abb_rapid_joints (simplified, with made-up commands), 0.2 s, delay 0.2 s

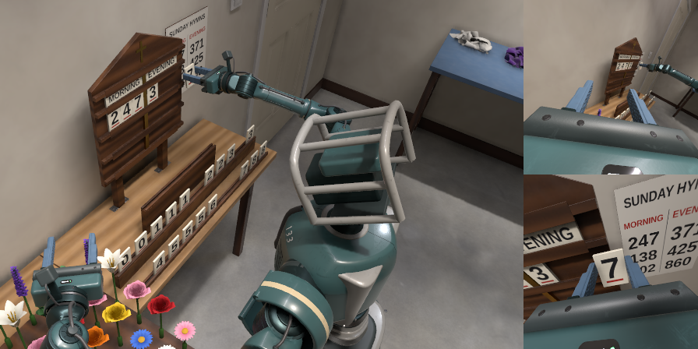R joints 77 61 -67 82 38 -28 -136, 704 -418 403, 98 -1 -17, -1 -100 0, 49. L joints 103 97 -89 110 -18 37 -65, 461 335 478, 67 -74 -3, -74 -67 0, 62. Torso joints 361. Base. Camera -33 686 1212, 27 -68 -68, -87 -47 13
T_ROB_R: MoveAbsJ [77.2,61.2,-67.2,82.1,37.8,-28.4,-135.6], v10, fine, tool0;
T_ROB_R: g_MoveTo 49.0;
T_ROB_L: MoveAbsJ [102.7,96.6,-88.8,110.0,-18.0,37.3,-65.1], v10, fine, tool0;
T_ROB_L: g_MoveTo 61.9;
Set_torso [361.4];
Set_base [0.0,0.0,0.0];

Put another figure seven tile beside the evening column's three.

T_ROB_R: MoveAbsJ [78.2,59.4,-67.9,79.2,39.0,-27.8,-137.1], v60, fine, tool0;
T_ROB_R: g_MoveTo 42.6;
T_ROB_L: MoveAbsJ [102.7,96.5,-88.8,109.9,-17.9,37.3,-65.2], v10, fine, tool0;
Set_base [0.1,-0.1,0.0];
